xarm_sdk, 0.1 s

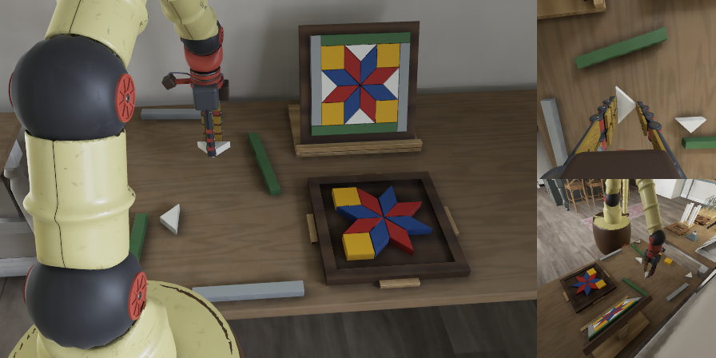R 628 -121 84, 0 0 -100, -100 7 0, 38. Base. Camera -317 -177 870, 72 -6 -70, -8 -100 0
arm.set_servo_cartesian([628.2, -121.5, 83.6, 179.8, 0.1, -93.9])
arm.set_gripper_position(244)
base.move(0.0, 0.0, 0.0)

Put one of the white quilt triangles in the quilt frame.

arm.set_servo_cartesian([611.4, -166.6, 85.9, 179.7, 0.1, -93.4])
arm.set_gripper_position(206)
base.move(0.1, -0.1, 0.0)
